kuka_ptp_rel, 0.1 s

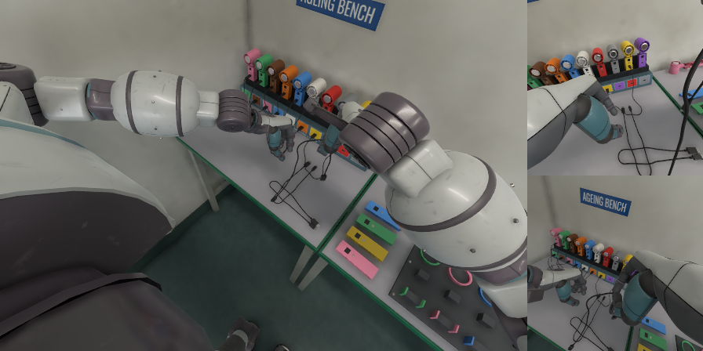R joints 58 21 -60 132 22 -102 84, 511 119 329, 8 34 -94, 100 -3 7, 0, tips 23 46 133, 28 62 135, 9 56 79. L joints 54 73 -68 123 42 -41 68, 560 247 167, 0 -35 -94, -100 4 -2, 12, tips 21 -35 153, 23 -81 155, 9 -54 92. Torso joints 554. Base. Camera 108 39 742, 48 31 -82, 54 -84 0

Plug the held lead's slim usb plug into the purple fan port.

R: PTP_REL {A1 -0.48, A2 0.80, A3 1.22, A4 -0.76, A5 -0.44, A6 -0.41, A7 2.06}
L: PTP_REL {A1 -0.24, A2 -3.08, A3 -0.38, A4 -1.69, A5 -1.50, A6 -0.64, A7 0.01}
L: GRIP(11.7)
